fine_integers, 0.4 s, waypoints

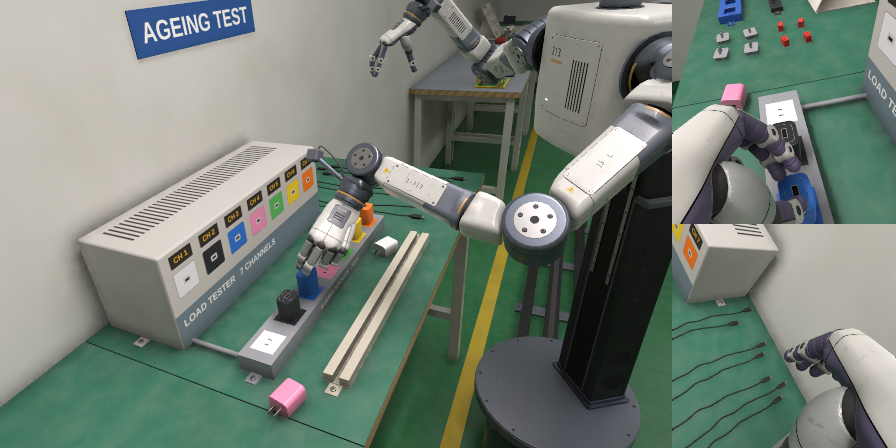R 356 -484 344, 0 0 -100, 100 0 0, 96, tips 15 -12 123, 21 106 124, 4 106 125, -13 107 122, -28 104 102. L 697 104 113, 43 -21 -88, -43 -90 1, 19, tips 15 -29 125, 24 -63 126, 6 -63 125, -10 -40 66, -21 -39 60. Base. Camera 725 856 608, -10 -87 -49, -99 16 -7
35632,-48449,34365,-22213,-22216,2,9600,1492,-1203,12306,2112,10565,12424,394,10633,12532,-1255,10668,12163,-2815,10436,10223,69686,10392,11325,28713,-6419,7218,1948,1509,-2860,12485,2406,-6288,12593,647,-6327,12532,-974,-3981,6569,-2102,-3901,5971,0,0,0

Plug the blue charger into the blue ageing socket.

35631,-48450,34365,-22211,-22216,-3,9600,1492,-1200,12307,2113,10562,12425,393,10631,12533,-1256,10666,12164,-2815,10434,10224,69853,10145,11210,29924,-6685,3531,0,1617,-4776,11935,2196,-5090,12326,543,-5217,12221,-974,-4081,6369,-2102,-3901,5771,-3,-7,0
